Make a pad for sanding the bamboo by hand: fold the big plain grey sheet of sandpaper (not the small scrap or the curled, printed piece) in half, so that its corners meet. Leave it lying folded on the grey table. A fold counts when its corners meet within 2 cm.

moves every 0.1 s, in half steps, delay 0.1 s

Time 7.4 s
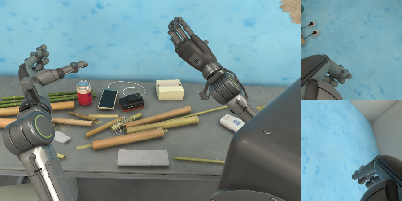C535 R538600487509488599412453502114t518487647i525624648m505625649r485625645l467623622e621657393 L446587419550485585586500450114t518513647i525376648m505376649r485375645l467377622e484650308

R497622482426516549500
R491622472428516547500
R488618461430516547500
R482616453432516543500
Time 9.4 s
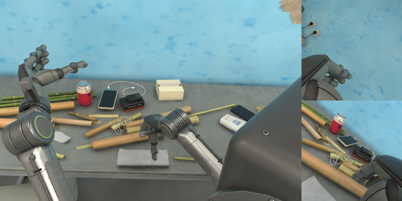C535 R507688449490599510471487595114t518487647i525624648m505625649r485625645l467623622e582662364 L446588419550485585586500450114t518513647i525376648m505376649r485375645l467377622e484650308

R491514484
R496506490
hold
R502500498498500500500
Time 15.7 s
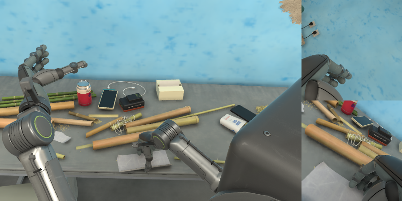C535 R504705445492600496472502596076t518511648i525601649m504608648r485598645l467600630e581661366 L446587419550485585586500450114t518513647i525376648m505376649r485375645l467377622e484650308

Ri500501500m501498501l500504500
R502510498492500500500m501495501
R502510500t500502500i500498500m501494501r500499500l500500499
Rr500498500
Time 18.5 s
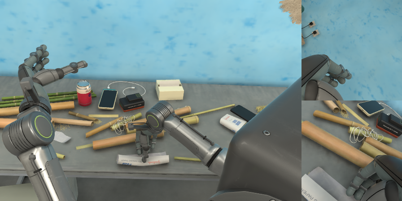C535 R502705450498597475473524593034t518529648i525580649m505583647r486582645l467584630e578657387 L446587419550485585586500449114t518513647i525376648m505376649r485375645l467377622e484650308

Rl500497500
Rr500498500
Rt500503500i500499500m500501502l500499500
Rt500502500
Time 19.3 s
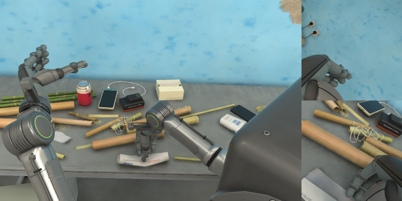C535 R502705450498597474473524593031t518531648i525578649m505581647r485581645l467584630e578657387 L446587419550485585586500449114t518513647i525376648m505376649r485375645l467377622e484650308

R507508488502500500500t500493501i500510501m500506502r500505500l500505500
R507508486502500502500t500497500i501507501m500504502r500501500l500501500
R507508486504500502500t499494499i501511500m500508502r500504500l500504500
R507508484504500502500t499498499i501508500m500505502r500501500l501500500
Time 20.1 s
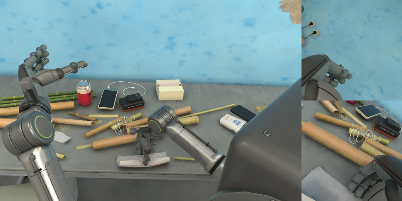C535 R503705448496598482473516595056t518518648i525595649m505590648r485591645l467593630e580659380 L446587419550485585586500449114t518513647i525376648m505376649r485375645l467377622e484650308

R507514482510500502500t500492500i500509500m500514502r500506500l500506500
R507514484512500503500i500505500r500503500l500503500
R507514486512500503500i500506500m500516502r500506500l500505500
R507514486512500505500t500500501i500503500r500504500
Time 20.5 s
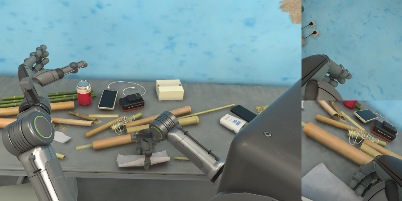C535 R503705446494599489473509596068t517512648i525602649m505594648r485595645l467598630e580660373 L446587419550485585586500449114t518513647i525376648m505376649r485375645l467377622e484650308

R504514490510500504500t500499501i500499501m500517502r500505500l500504500
R504514492508498502500i500496500m500515502l500503500
Ri500496500m500514502
hold
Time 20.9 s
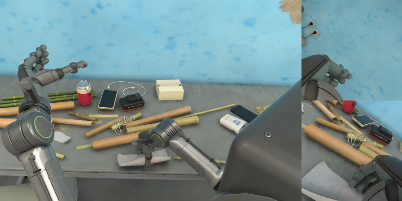C535 R504705445493600496472502596072t517511648i525600649m505603648r485600645l467603630e581661368 L446587419550485585586500449114t518513647i525376648m505376649r485375645l467377622e484650308

hold
R504512498496500500500m499507502
hold
Rm499505503
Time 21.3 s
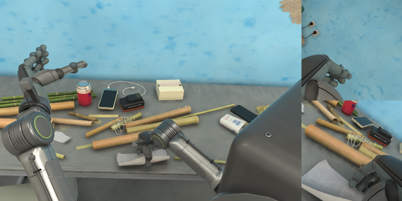C535 R503705445492600496472501596073t517511649i525600649m505604648r485600645l467603630e581661367 L446587419550485585586500449114t518513647i525376648m505376649r485375645l467377622e484650308

Rm500504503
Rm500504503
Rm500503502
Rt501499499i500499500m500505501
Rt501501499m500498500r500499500l500499500
Rt501502500i500498501m500499500r500496500l500496500
R504512496t500507500i500495500m500497500r500494500l500494500
Rt500501500i500499500m500500501r500499500l501500500
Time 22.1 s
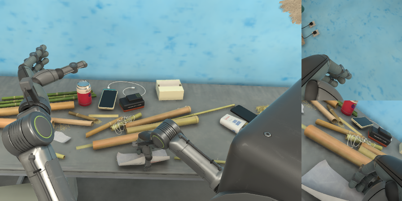C535 R503706446492600497472501596068t518514648i525598649m505602648r485597645l467599630e581661367 L446587419550485585586500449114t518513647i525376648m505376649r485375645l467377622e484650308

Rt499500500m500497501l500502500
R504510496t500499500i500499500m500500501r500501500l500501500
R504510498t500501500i500499500m500496501r500499500
R502510500t500502500i500498500m500495501l500498500
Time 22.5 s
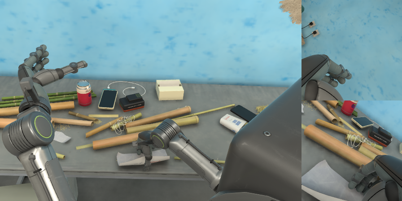C535 R503706446492600496472501596066t518515648i525596649m505601648r485597645l467599630e581661368 L446587419550485585586500450114t518513647i525376648m505376649r485375645l467377622e484650308

R502510502494500500500t500503500i500498500r500497500l500497500
Rt500503500i500497500m500495501
R502510500t500504500i500497500m500496501r500497500l500497500
R502510500i500497500m500496501r500497500l500498500
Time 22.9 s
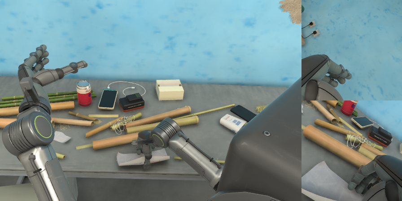C535 R503706447492600496472502596060t518518648i525593649m505598648r485594645l467596630e581661369 L446587419550485585586500450114t518513647i525376648m505376649r485375645l467377622e484650308

R502512500t500504500i500497500m500496501r500496500l500497500
R502512500494500498500i500497500m499496501l500497500
R502510500t500504500i500496500m499496501r500497500l500496500
R502510500492500498500m500496501
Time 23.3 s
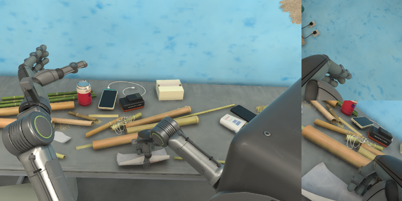C535 R503706448493600496472502596053t518521648i525590649m505594648r485590645l467592630e581661371 L446587419550485585586500450114t518513647i525376648m505376649r485375645l467377622e484650308

R502510500490500498500t500504500i500496500m500496501r500497500l500497500
R502510502486500497500m500496501r500497500
R502508502484500497500t500504500i500497500m500493501r500496500l500497500
R502508504480500495500t500504500i500498500m500496501l500497500
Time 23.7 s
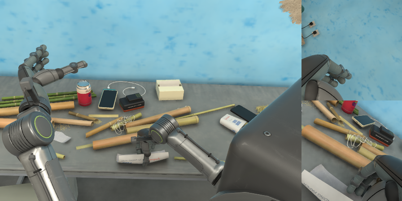C535 R502705449494599491472507596046t518523648i525585649m505590648r485586645l467589630e580660374 L446587419550485585586500450114t518513647i525376648m505376649r485375645l467377622e484650308

R502508504476500493500t500505500i500497500m500494501r500496500l500496500
R502508504474502493500t500501500i500499500m500501501
R502508506474502493500t500505499i500498500m500500501r500497500l500497500
R502508504474500493500t500508498i500497499m500500501r500498500
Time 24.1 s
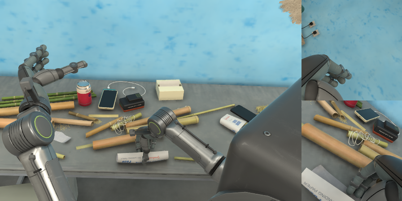C535 R502705450497598481473517595042t518525648i525583649m505587647r485583645l467585630e579658382 L446587419550485585586500450114t518513647i525376648m505376649r485375645l467377622e484650308

R502508504478500495500
R502510504482500495500l500499500
Rt500503500i500499500r500499500
R502510500492500498500l500499500
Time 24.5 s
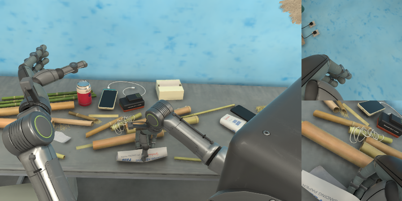C535 R502705451499596472473526593031t519532647i525579648m505584646r485581645l467584630e578656389 L446587419550485585586500450114t518513647i525376648m505376649r485375645l467377622e484650308

Ri500499500m500503502r500499500l500499500
Rt500503500m500502503r500499500l500498500
R504510496496500500500m500502502r500499500
Ri500499500r500499500l500498500
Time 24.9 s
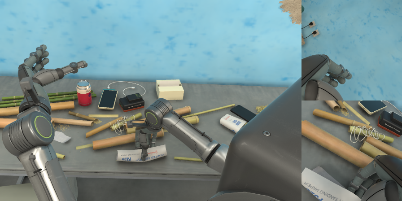C535 R502705452499596472473527592028t519534647i525578648m505582646r485579645l467582630e577656390 L446587419550485585586500450114t518513647i525376648m505376649r485375645l467377622e484650308

Rt500503499m500502502r500498500
Rl501498500
Ri500499501
hold
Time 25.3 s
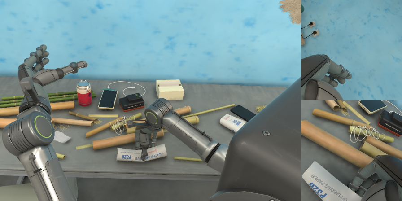C535 R502705452499596471473527592026t519535647i525577648m505581646r485578645l467580630e577655390 L446587419550485585586500449114t518513647i525376648m505376649r485375645l467377622e484650308

hold
Rt500502500i500499500m500502502r500499500
Rl500499500
Rt500503500
R504510492502500500500i500499500r500499500
R504510492508500502500
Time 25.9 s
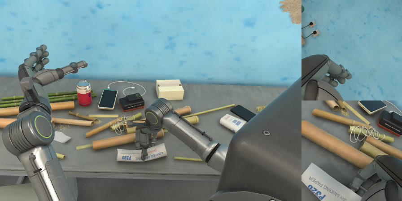C535 R502705452499596472473527593024t519535647i525575648m505580647r485577645l468579630e578656390 L446587419550485585586500449114t518513647i525376648m505376649r485375645l467377622e484650308

R504512490518500505500m499502502r500499500l500499500
R505512488526500507500t500503499i500499500r500499500
R505514486534500510500t500504499
R505514486536498512500i500499500r500499500l500499500
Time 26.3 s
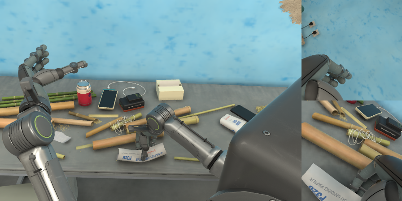C535 R502706452496599484473514595023t519536647i525574648m505579647r485576645l468578630e579658382 L446587419550485585586500449114t518513647i525376648m505376649r485375645l467377622e484650308

R505514486534494512500m500503502
R504512490528490509500
R502510492522486509500
R500510494518484509500
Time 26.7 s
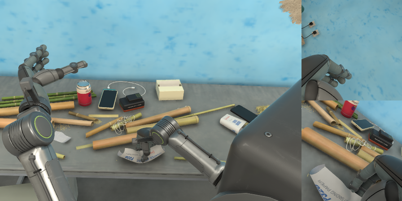C535 R502706451490600500468497595022t519537646i525574648m505580648r485575645l467577630e582661372 L446587419550485585586500449114t518513647i525376648m505376649r485375645l467377622e484650308

R502508496518484509500t499501500
R502506498519486513500i499500500
R504504498523490515500t499498501i500502500r500502500l500502500
R504502498523494517500t499493502i500506501r500506500l500506500
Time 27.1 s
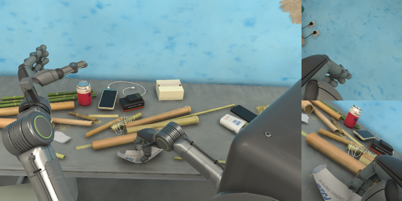C535 R501706451484598509461486591022t519538646i525575648m505582649r485575645l467578630e586662367 L446587419550485585586500449114t518513647i525376648m505376649r485375645l467377622e484650308

R504498498523498517500t499489502i500509501m500503501r500510500l500510500
R504492498519498517500t499490502i500506501m500501501r500506500l500506500
R506486496513498515500t498486501i500507500m500504500r500506500l500506500
R504476494t498489502i500501500m500500499r500501500l500501500
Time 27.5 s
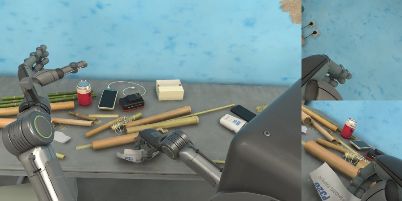C535 R501704452476595518462473588034t519531648i525583650m505584649r485584645l467586630e590663362 L446588419550485585586500449114t518513647i525376648m505376649r485375645l467377622e484650308

R502466492498498506500t498487501i500504500m500504500r500504500l500504500
R498460490490500500500t500496500i500501500m500501500r500501500l500501500
R493460488482500495500t500498500i500504500m500505501r500504500l500505500
R485462485476500489500t501503500i500501500m500502500r500502500l500502500
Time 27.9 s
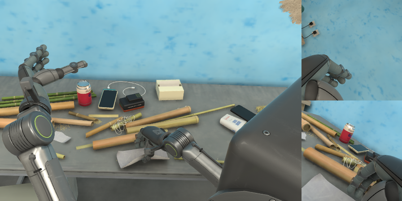C535 R501699450474595515462476589048t517521648i525587649m505587649r485587645l467589630e590663362 L446587419550485585586500449114t518513647i525376648m505376649r485375645l467377622e484650308

R477468481473500485500t501499500i500505500m500505500r500505500l500505500
R471476479473500483500t501500500i500502500m500502500r500502500l500502500
R467484474475500481500t500496500i500505500m500505500r500505500l500505500
R465492472479500483500t500499500i500501500m500501500r500501500l500501500
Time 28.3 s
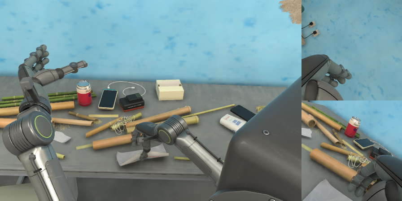C535 R497695446484599500461494592054t518520648i525591649m505592649r485592645l467595630e582661368 L446587419550485585586500450114t518513647i525376648m505376649r485375645l467377622e484650308

R465498470485500485500t500496500i500504500m500504500r500504500l500503500
R469504473491500488500t500499500i500501500m500501500r500501500l500501500
R477506479t500496500i500504500m500504500r500504500l500504500
R485504485498500494500t500493500i500506500m500506500r500506500l500505500
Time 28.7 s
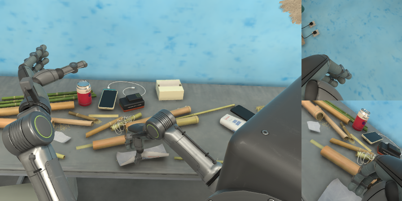C535 R492696442490599494461502592060t518517648i525595649m505595649r485595645l467598630e575659369 L446587419550485585586500450114t518513647i525376648m505376649r485375645l467377622e484650308

R492502492i500507500m500506500r500507500l500505500
Rl500504500
Rm500502500
hold
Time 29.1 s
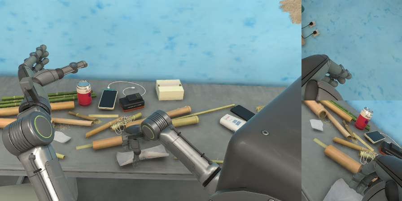C535 R491696442491599494461502592071t518511648i525600649m505600649r485601645l467603630e573659368 L446587419550485585586500450114t518513647i525376648m505376649r485375645l467377622e484650308

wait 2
R500500500498500500500m500499500r500499500
R498504502496502500500t500505500i500498500m500498500r500498500l500498500
R496510504492504498500t500500499i500499500r500499500l500500499
R494516508490504498500t500501500m500499500r500498500l500498500
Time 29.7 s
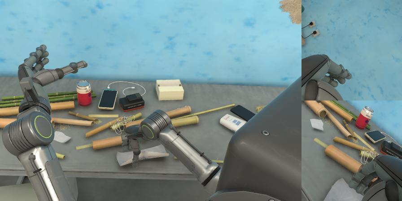C535 R491697442492599491462505592068t518513648i525599649m505599649r485600645l467602630e573659370 L446587419550485585586500450114t518513647i525376648m505376649r485375645l467377622e484650308

R494524510486506497500t500505500i500497500m500497500l500499500
R493530512484506495500t500501500i500501500m500499500
R496530510482504495500t500504500i500498500m500499500r500499500
R498528508484502495500t500498500
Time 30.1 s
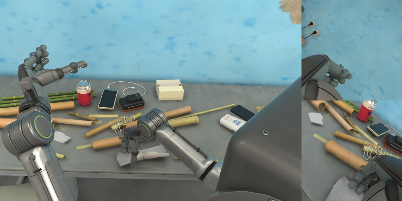C535 R490702443494598483464514592064t518516648i525598649m505597649r485598645l467601630e571657376 L446587419550485585586500450114t518513647i525376648m505376649r485375645l467377622e484650308

R502524502486500495500
R502518496490500496500
R505512488492500498500
R507512484494498498500
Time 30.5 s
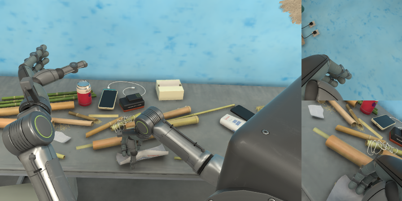C535 R490704444495598478465519592064t518514648i525597649m505596648r485598645l467601630e571656380 L446587419550485585586500450114t518513647i525376648m505376649r485375645l467377622e484650308

R509512482m500501501
R509510482
Rm500502502
hold
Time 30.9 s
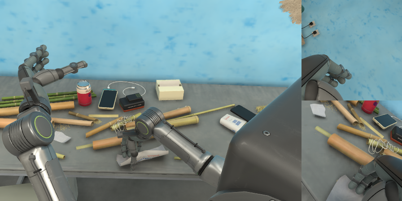C535 R490704442496598478464519591064t518514648i525597649m505597648r485598645l467601630e571657379 L446587419550485585586500449114t518513647i525376648m505376649r485375645l467377622e484650308

hold
Rm500502502
R504512492
hold
Rr500499500l500499500
Rm500500502
R504512494t500501500i500498500m500499501r500498500
Rt500503500m500500501r500496500l500496500
R504512496492500498500t500506500i500497500m500499501r500495500l500495500
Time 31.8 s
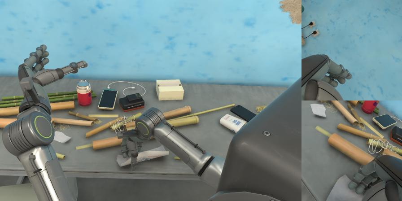C535 R490704442496598479464519591062t518516648i525596649m505596648r485595645l467597630e571657378 L446587419550485585586500450114t518513647i525376648m505376649r485375645l467377622e484650308

R502512498t500507500i500497500m500499501r500495500l500495500
R502510500492500498500m500499501r500496500l500496500
R502510500492500498500t500505499i500496499m500498501r500496500l500496500
R502510500492500498500m500498501r500496500l500496500
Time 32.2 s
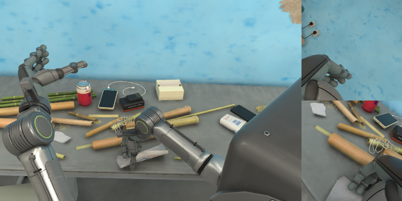C535 R490704443496597477464521591053t518522648i525592649m505593648r485590645l467593630e571656380 L446587419550485585586500450114t518513647i525376648m505376649r485375645l467377622e484650308

R502510500492500498500t500504499i500496499m500497501r500496500l500497500
R502510502492500498500t500503499i500497500l500497500
R502510502t500503500m500499502r500498500
R502508502492500498500t500503500i500497500m500500501r500498500l500498500
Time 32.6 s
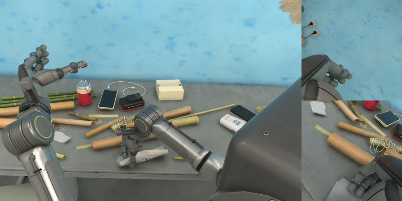C535 R489704444497597474464523590043t518526647i525588648m505588647r485586645l467589630e570655383 L446587419550485585586500450114t518513647i525376648m505376649r485375645l467377622e484650308

R502508502t500503500m500500501l500498500
R502508502492500498500t500503500i500498500m499500501r500498500l500497500
R502508502t500503500m499500502r500498500
R502508502492500498500i500498501l500498500
